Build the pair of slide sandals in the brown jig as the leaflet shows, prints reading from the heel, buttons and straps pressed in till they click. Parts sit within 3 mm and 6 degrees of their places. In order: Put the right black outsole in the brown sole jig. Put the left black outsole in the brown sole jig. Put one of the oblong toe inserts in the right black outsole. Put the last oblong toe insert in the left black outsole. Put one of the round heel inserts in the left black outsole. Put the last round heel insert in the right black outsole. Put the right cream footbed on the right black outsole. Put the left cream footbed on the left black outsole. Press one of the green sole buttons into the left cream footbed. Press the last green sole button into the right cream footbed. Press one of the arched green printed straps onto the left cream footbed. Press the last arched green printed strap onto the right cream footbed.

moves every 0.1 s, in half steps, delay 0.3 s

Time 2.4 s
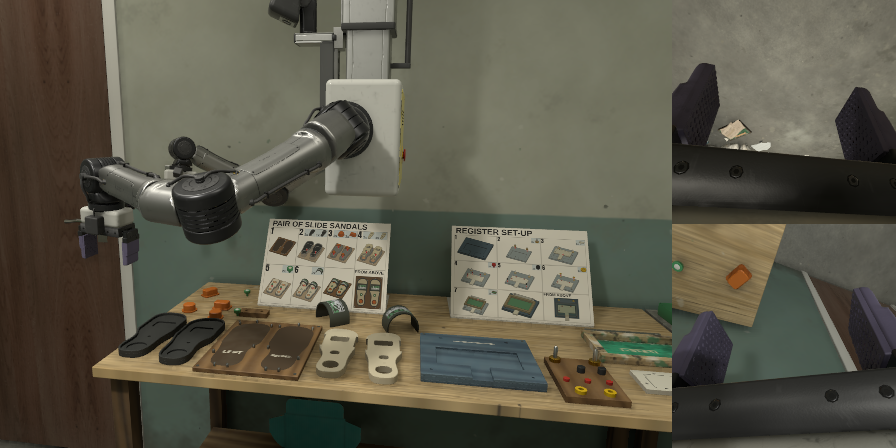C511 R377561640494599486408489461094e448549676 L379570511496600508596507472094e447532459

hold
R500494500 L500496500
R500482500e500482500 L500482500e500482500
R500464500e500464500 L500464500e500464500
R497452500e500454500 L500450500e500454500
R500450500e497454500 L500450500e500454500
R500450500e497454500 L500450500e500454500
R500456500e500456500 L500456500e500456500
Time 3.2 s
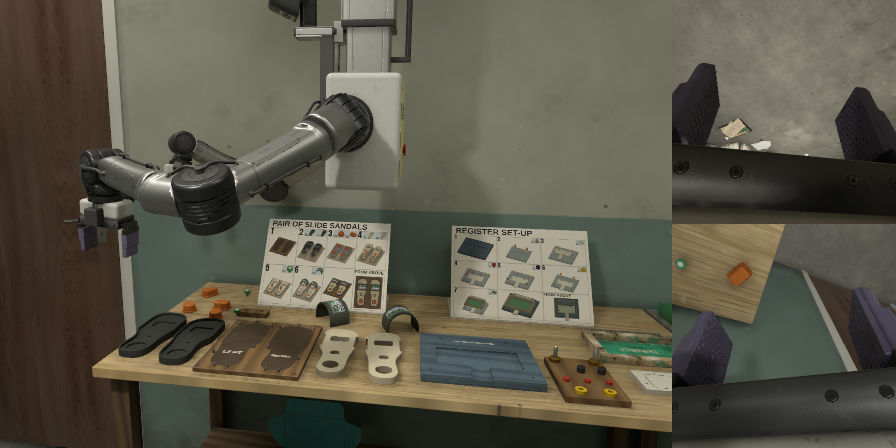C511 R377556640494599486408489462094e448545676 L379564511496600508596507472094e446528459

R500456500e500456500 L500458500e500456500
R500462500e503460500 L500464500e500460500
R500474500e503468500 L500474500e501466502
hold
hold
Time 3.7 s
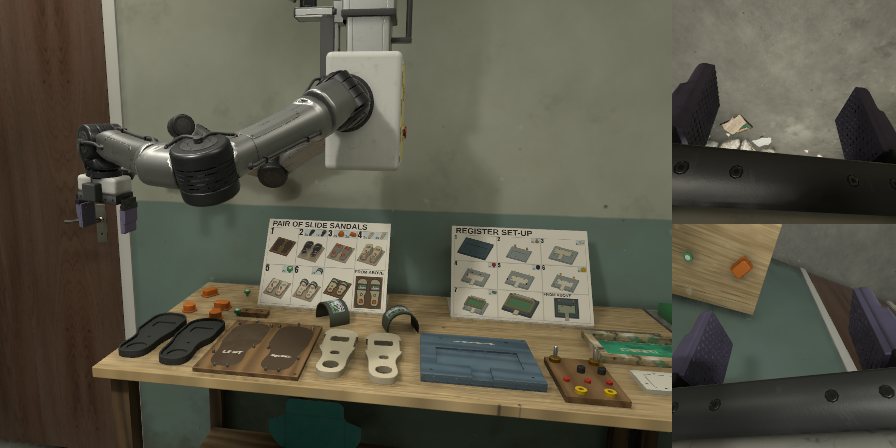C511 R377543640494599486408489461094e448533676 L379552511496600508596506472094e446516458

hold
hold
hold
B500500502
L500500500 B502500511
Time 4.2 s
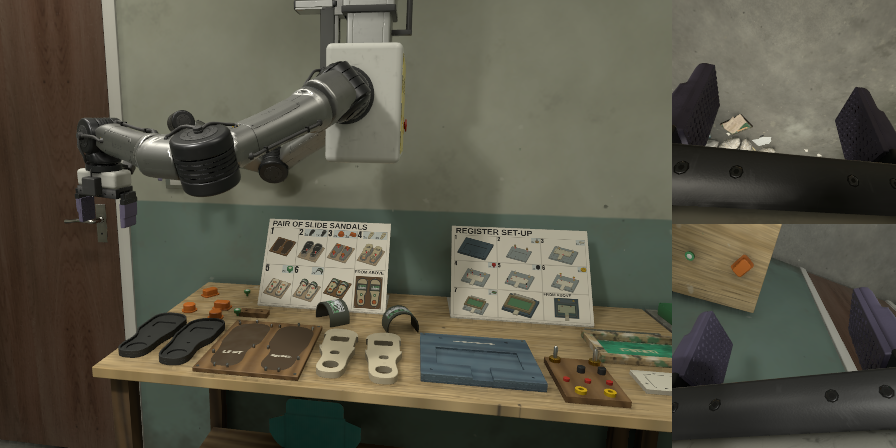C511 R377541640494599486408489462094e448529676 L379550511496600508596506472094e447512459

B504500524
B506500539
B508500552
B510499562
B511498569
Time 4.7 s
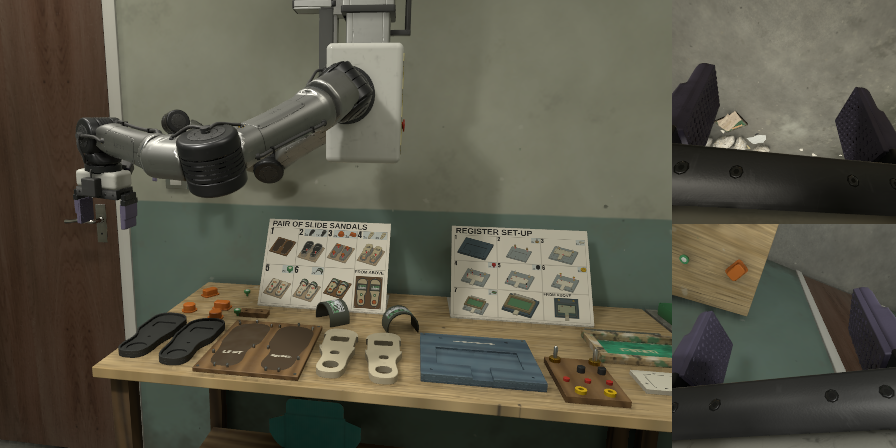C511 R373541633495599485410489457094e444529673 L382550504495600508597507476094e450512456

B512498573
B512498574
B512497573
B510496567
B509496560
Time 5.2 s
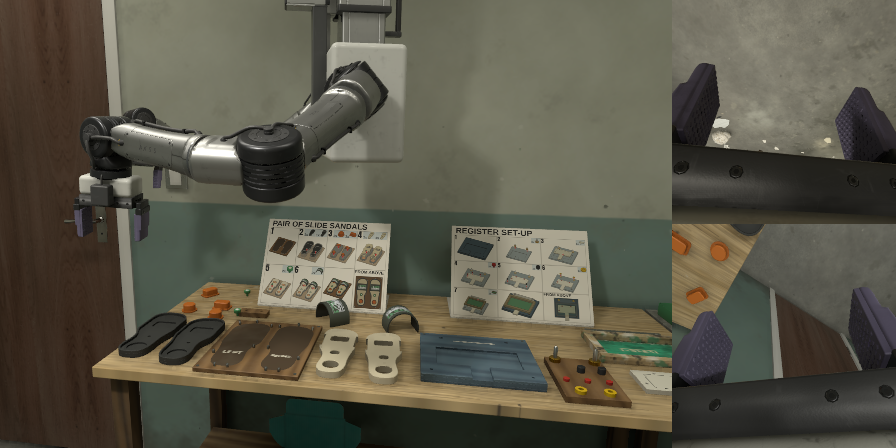C511 R360541597499599485423489437094e420529654 L400550474493600507600507501094e476512444

B507497549
B505498537
B503499523
hold
hold
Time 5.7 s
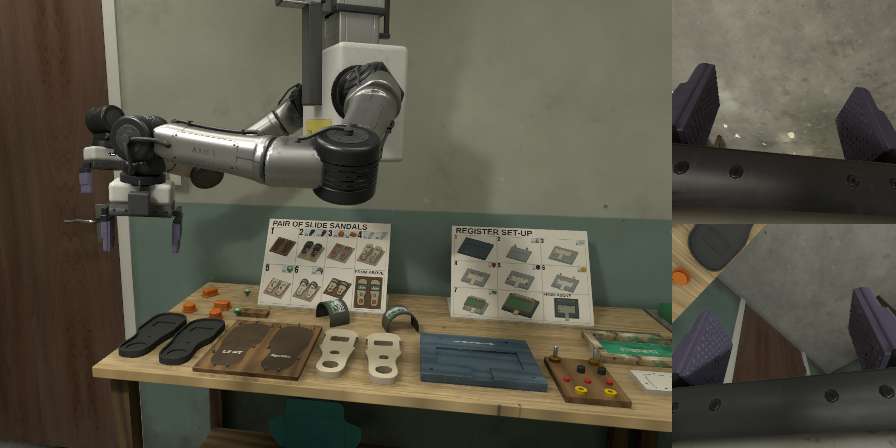C511 R356541562502599485439489421094e401529631 L422549452492600505597507523094e504512440

R501504502500502500500 B500500500
R506530501494512499500e504512522
R510560500489522499500e510520545
R516588505485532497500e523538553
R519604505480538497500e543558545
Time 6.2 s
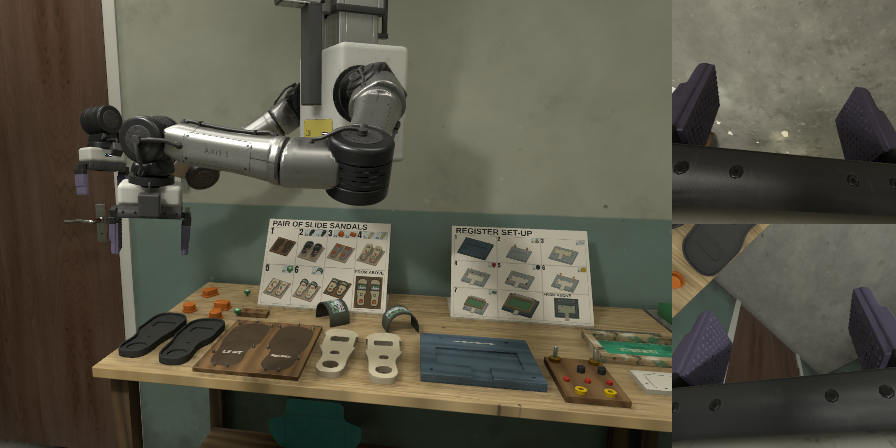C511 R356542558502599484440489421094e398529626 L425550449492600505596507526094e509512440

R522612503478540494500e556570537
R521612504477542493500e568576523
R518610504478540491500e573574517
R521610504478540491500e572564515
R521610504477540490500e571556513
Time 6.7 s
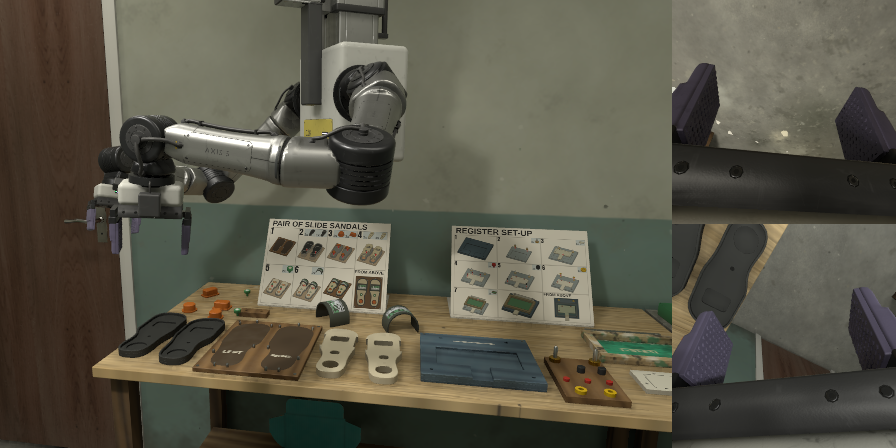C511 R361567559499595468418481446094e406541637 L425550449492600505596506526094e510512440

R519610505476538488500e569550508
R518610504476536486500e567544502
R520608503476536486500e562538495
R520608503475536484500e558532490
R521606504475534484500
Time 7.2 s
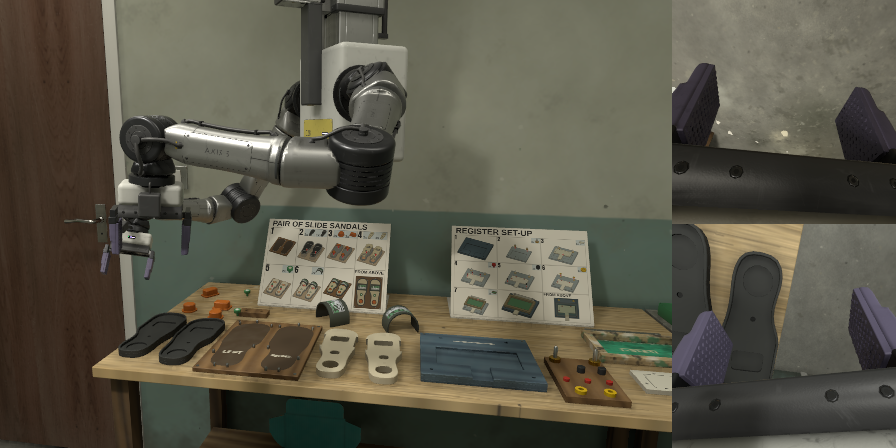C511 R366597560493587451403483483094e425558641 L425550449492600505596506526094e510512440

R518594504478530484500
R514574502483524488500
R506542501490514493500
hold
hold
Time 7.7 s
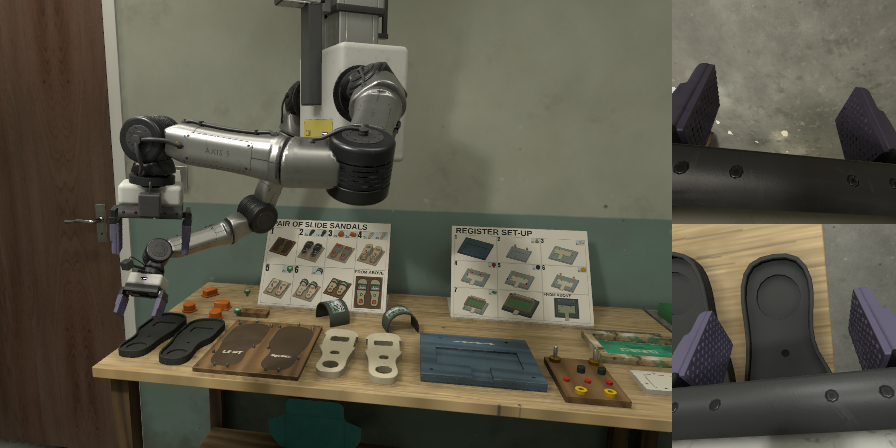C511 R371624561488576436401498516094e439565637 L425550449492600505596506526094e510512440

hold
R509520495
R514540492502498499500
R511552491
R504548495
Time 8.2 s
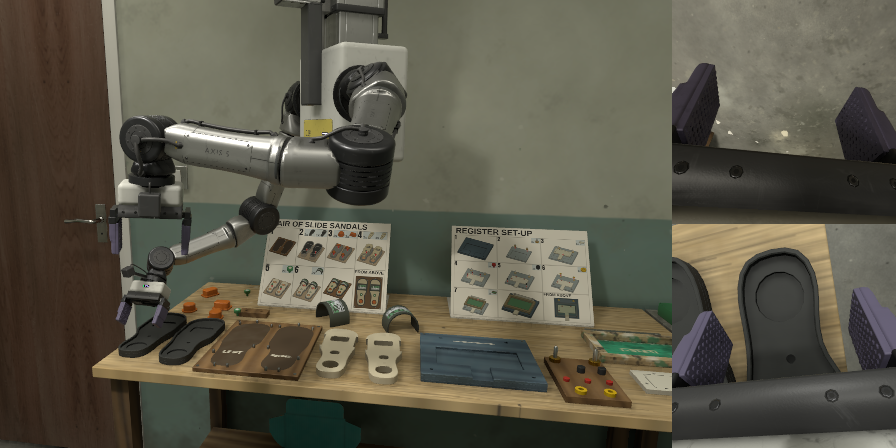C511 R371628561487574434402500520094e441566635 L425550449492600505596507526094e510512440

R500530500
hold
hold
R500500500501500502475
R502500499
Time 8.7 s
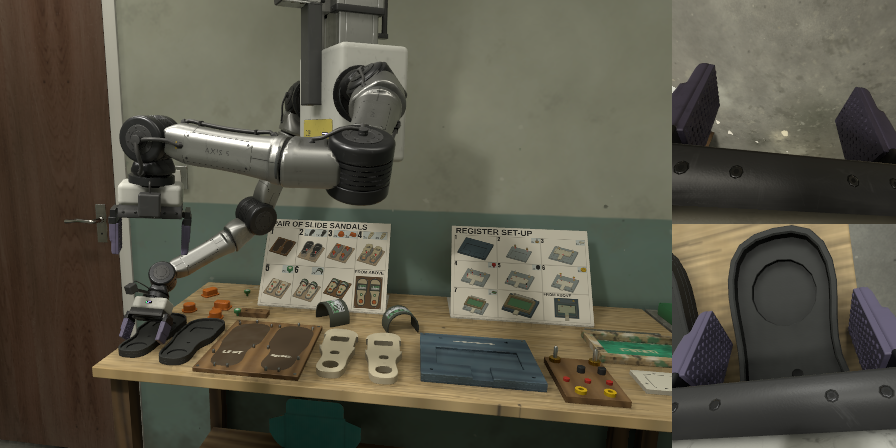C511 R373638560488575434402500519094e440565629 L425550449492600505596507526094e510512440

hold
hold
hold
hold
hold
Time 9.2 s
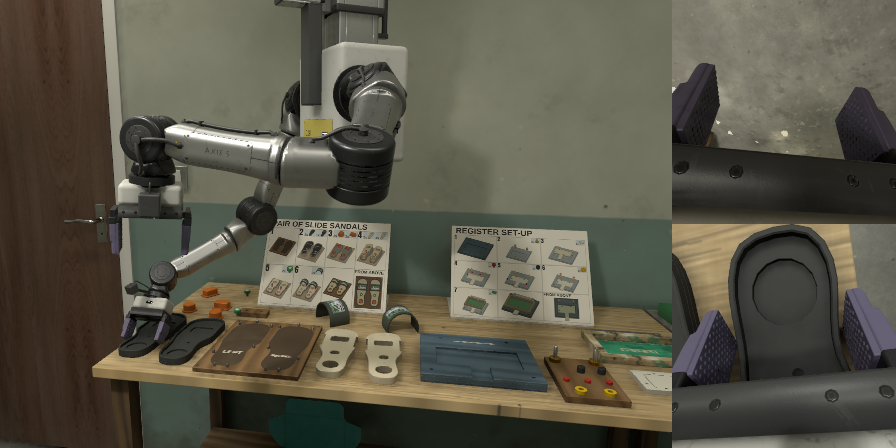C511 R374638560487575435402500519081e440566629 L425550449492600505596507526094e510512440

hold
R500474500
R503448500
R523436497
R550438489e545516541
R581462481e561520534
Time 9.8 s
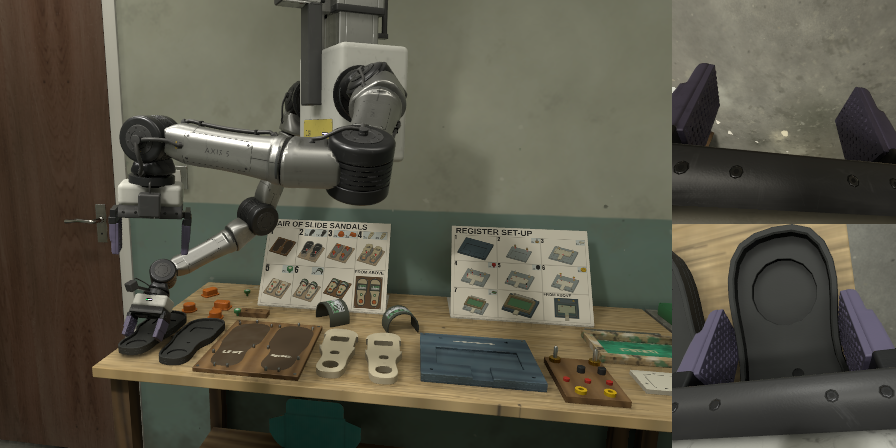C511 R374635560487575435402500519078e441566630 L425550449492600505596506526094e510512440

R600486479e573520522
R609500477
R606504477
R606504477
R607504475
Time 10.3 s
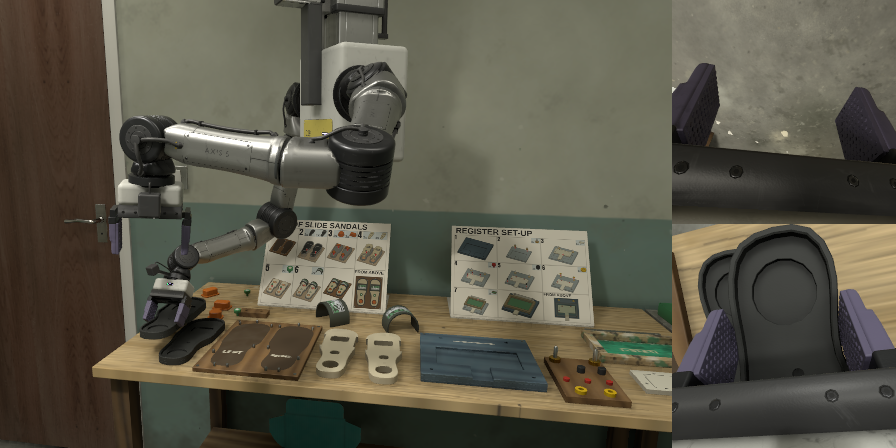C511 R392624556487575435402500519078e454571639 L425549449492600505596506526094e510512440

R609504477e583504499
R607504478e580500499
R607504478e583496497
R607504478e584492491
R607504475e585488490
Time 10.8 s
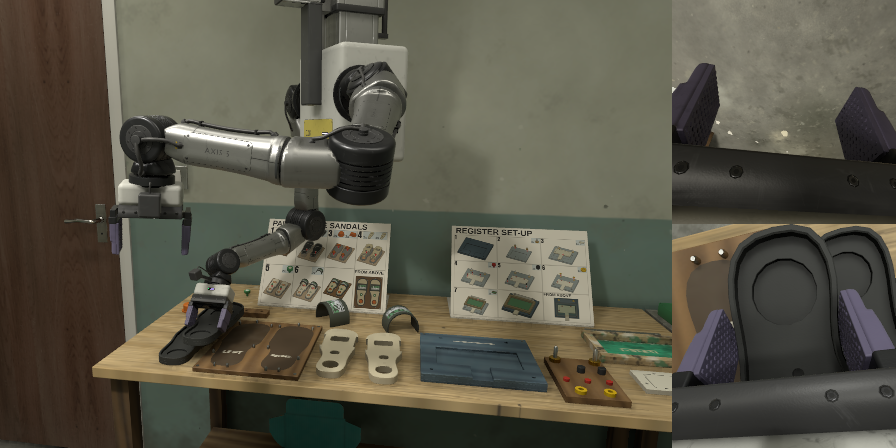C511 R421626550487575435402500519078e477573640 L425550449492600505596506526094e510512440

R607504478502502499500e584484488
R607504478
R604502478
R591502480
R572502485
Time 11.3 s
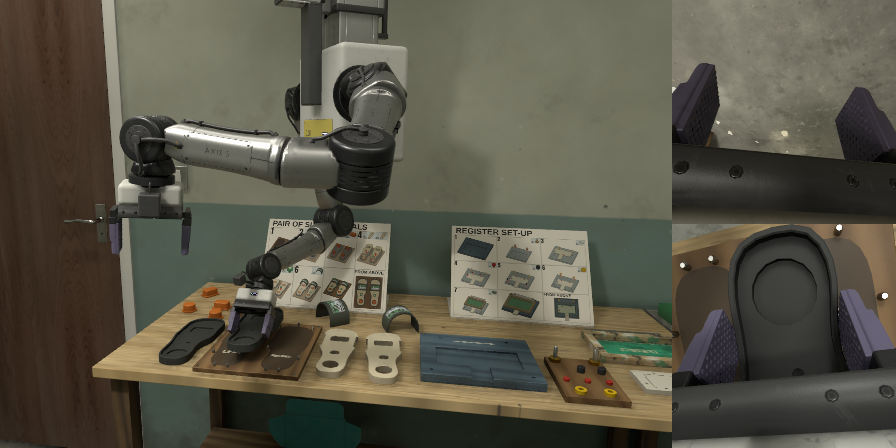C511 R450627544487575435402500520078e500571638 L425550449492600505596506526094e510512440

R540502492
hold
R498500501
hold
R501502502
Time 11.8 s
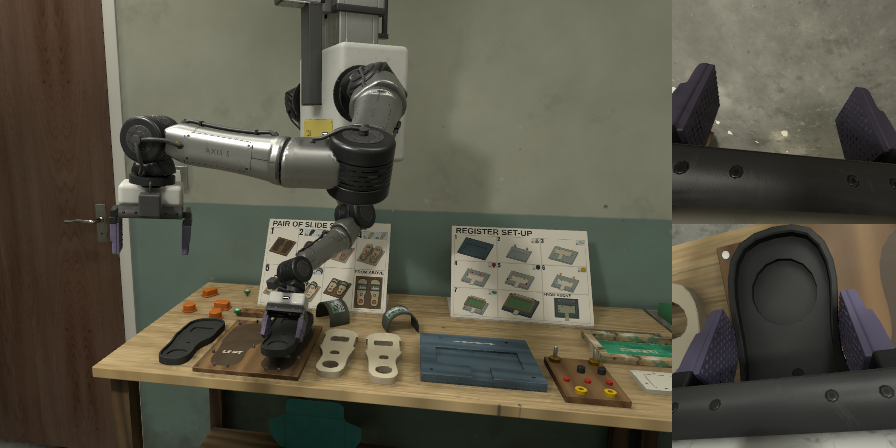C511 R468627540487575435402500520078e516565634 L425550449492600505596506526094e510512440

R500520500
R499536498e479510499
R499538498
R498530501
R501516502
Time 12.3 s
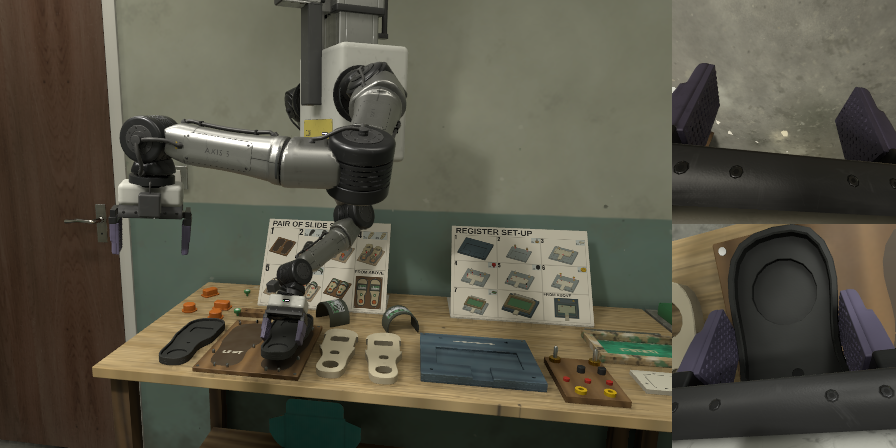C511 R468630540487575435402500520078e515565634 L425550449492600505596507526094e510512440

hold
hold
hold
R500502500500500500512
hold
hold
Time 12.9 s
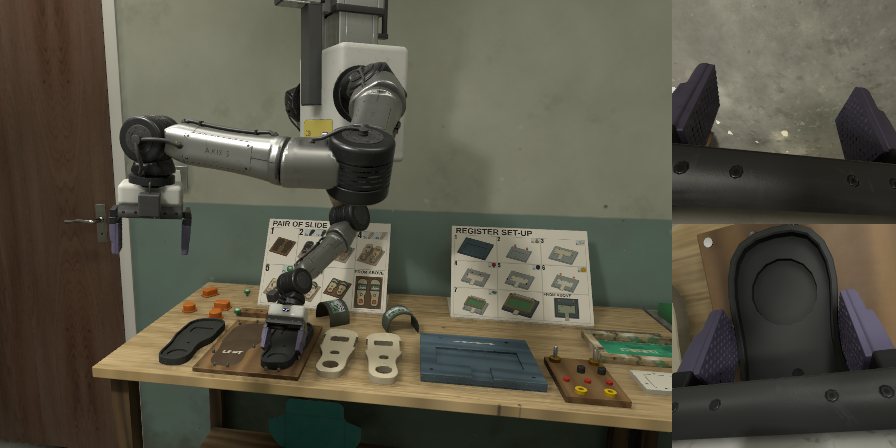C511 R468635540487575435402500520078e512567634 L425550449492600505596507526094e510512440

hold
hold
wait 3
R500476500
R496454501
R475444504500498500500
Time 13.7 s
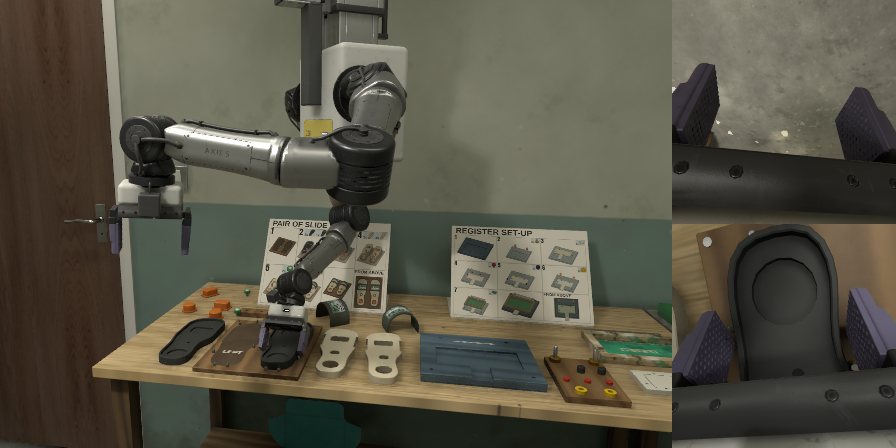C511 R468636540487575435402500520090e512567634 L425550449492600505596507526094e510512440

R450448508
R421468513500498500500e447520513
R407490514500498500500e423526514
R398502515500496500500
R400504514500496500500
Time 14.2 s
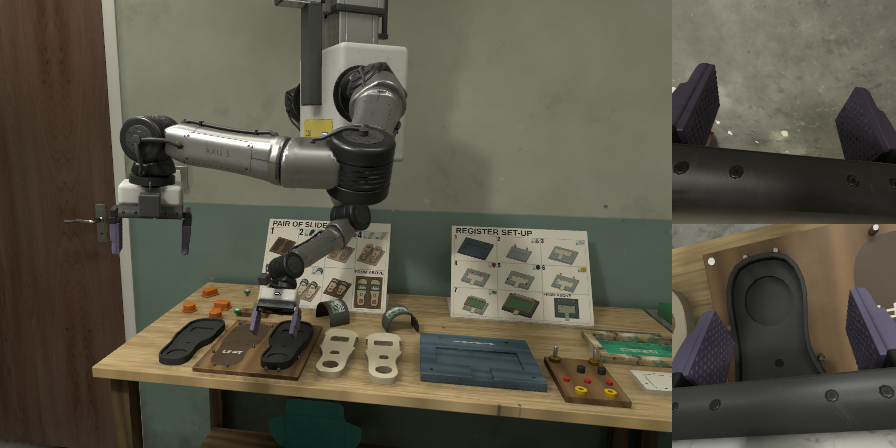C511 R461624541488575435402500519090e513567635 L425550449492600505596507526094e510512440

R401504516500496500500
R401504516500496500503e411512508
R399504517e411506508
R398504518498498501500
R401504516498496501500
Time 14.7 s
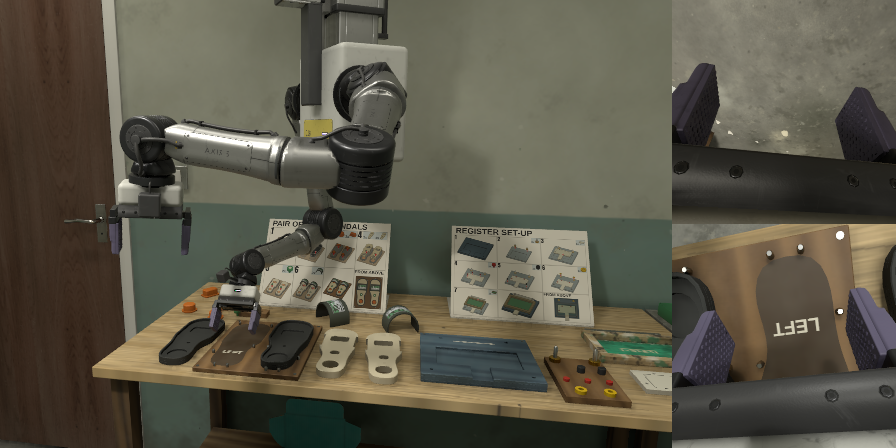C511 R434624545490575435401500515090e491573638 L425550449492600505596507526094e510512440

R404504513500496500500
R416504512
R436502512500498500500
R466502508
hold
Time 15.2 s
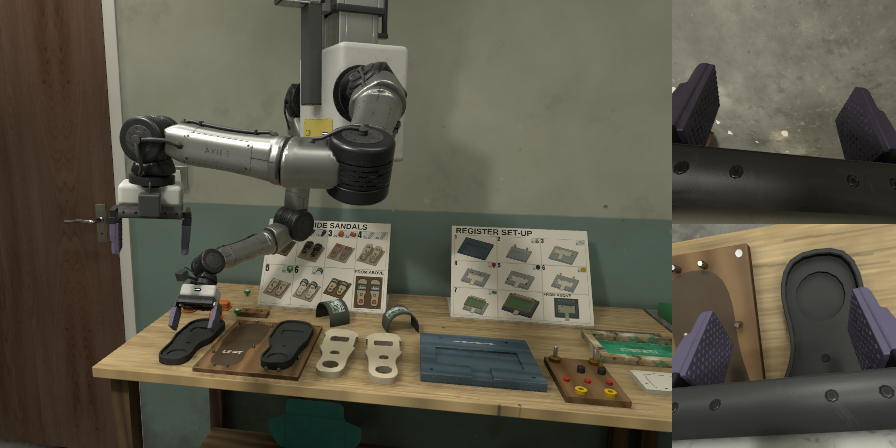C511 R408626549492575434401500512093e468573638 L425550449492600505596507526094e510512440

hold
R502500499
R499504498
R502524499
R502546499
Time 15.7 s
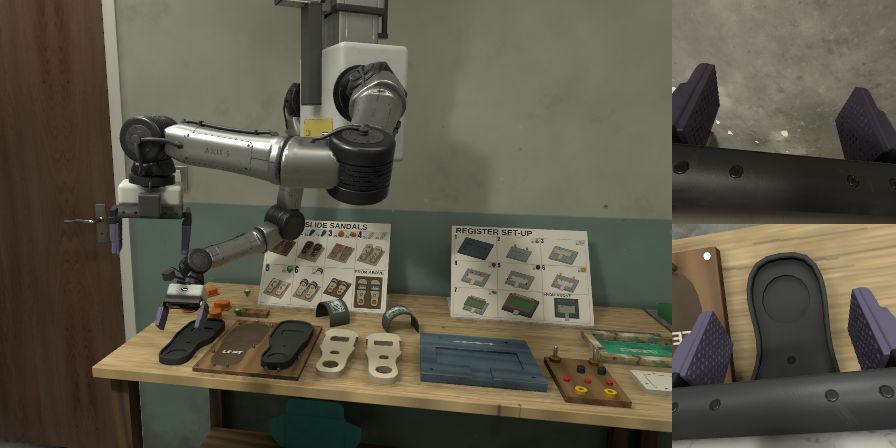C511 R401626550492575434401500512093e461572638 L425550449492600505596506526094e510512440

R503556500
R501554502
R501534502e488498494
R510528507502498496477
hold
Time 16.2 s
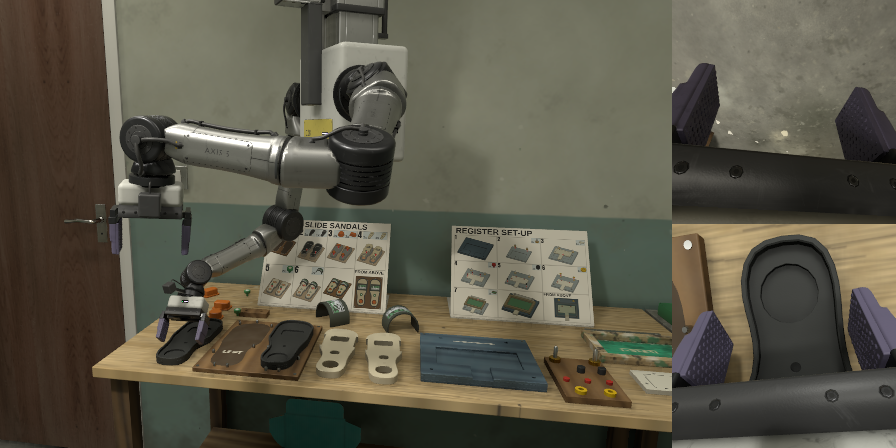C511 R401635550492574433401499512093e460572635 L425550449492600505596507526094e510512440

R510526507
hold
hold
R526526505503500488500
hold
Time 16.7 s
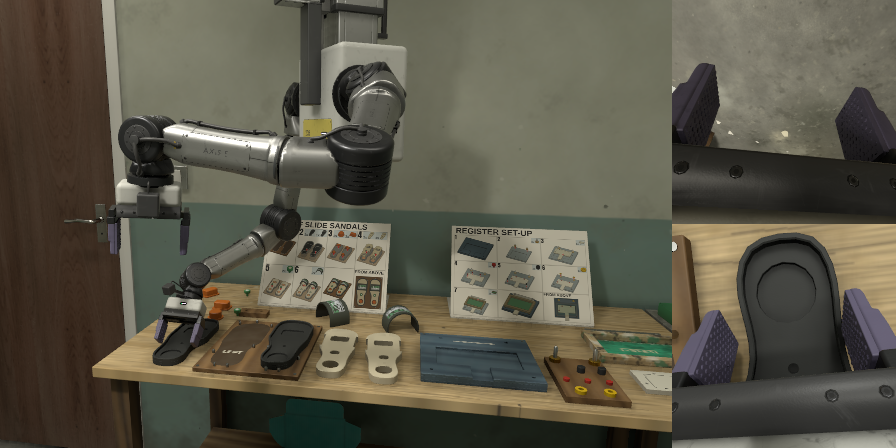C511 R399635550489573433401495511080e459571635 L424549449492600505596507526094e510512440

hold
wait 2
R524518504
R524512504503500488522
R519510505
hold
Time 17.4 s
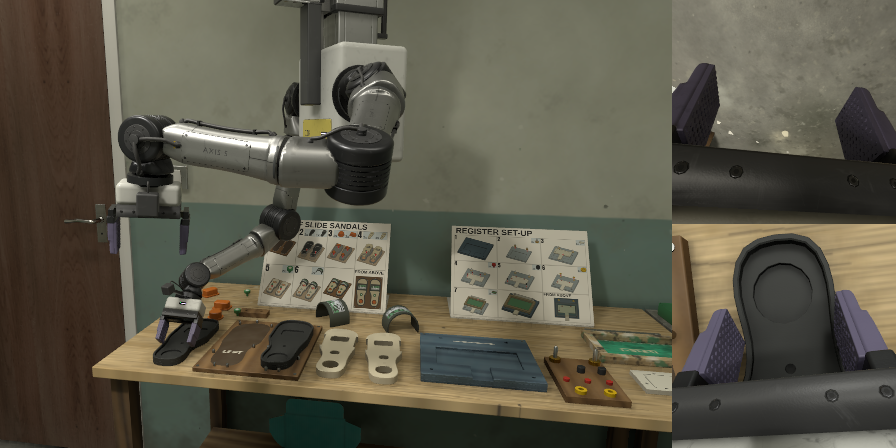C511 R399635550488573433401495511072e458571635 L424549449492600505596507526094e510512440

hold
hold
hold
R502508503
R502486503
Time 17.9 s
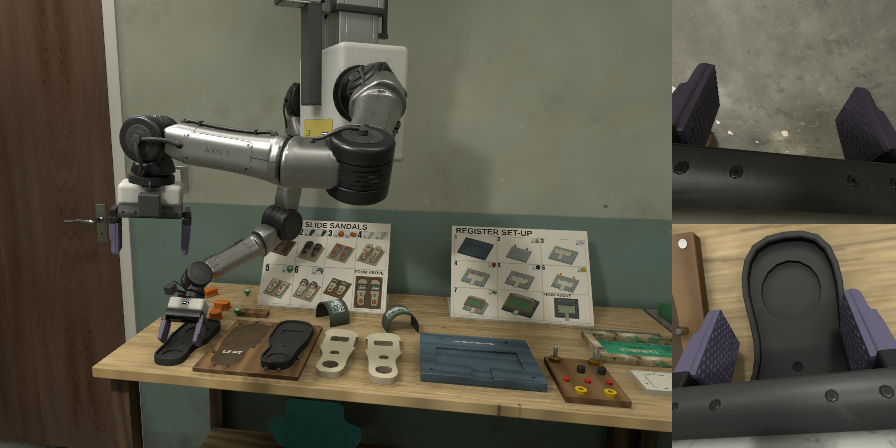C511 R401635550491574433401497511086e459572635 L425549449492600505596507526094e510512440

R502462503
R501442502
R500442500
R500464500
hold
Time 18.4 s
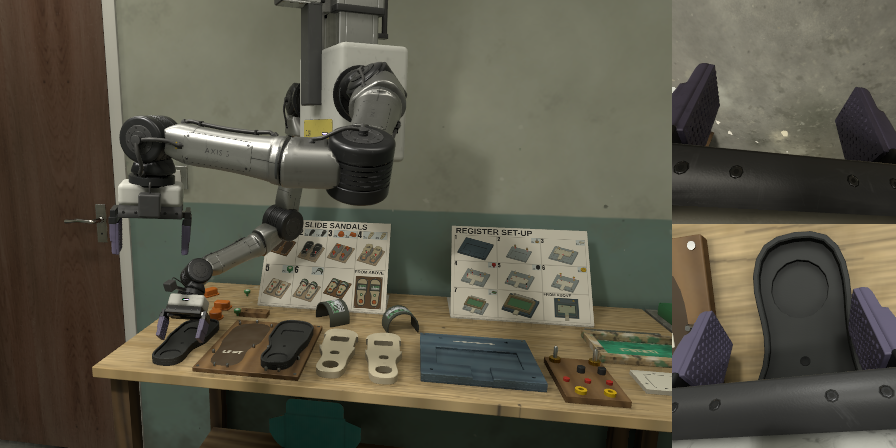C511 R402631550492575434401499511094e460572636 L425550449492600505596506526094e510512440

hold
hold
R490516497
R479534496
R479546496
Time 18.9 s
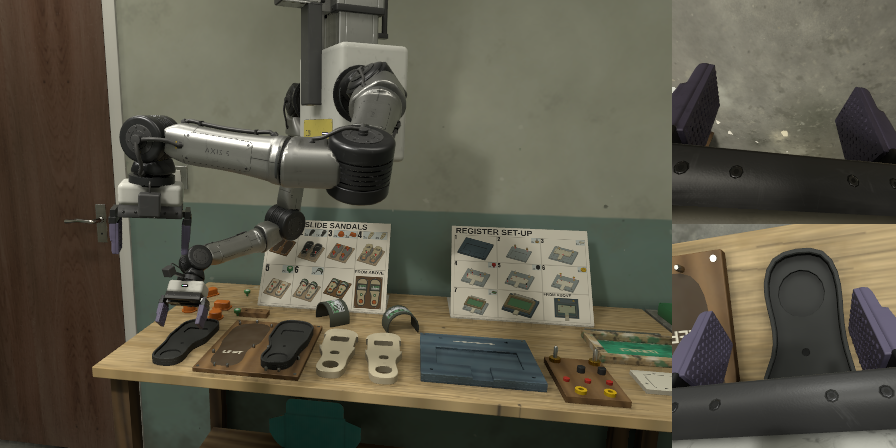C511 R402623550492575434401500511094e461572638 L425549449492600505596507526094e510512440

R485550497
R494550499
R498544501
R500526500
R500510500
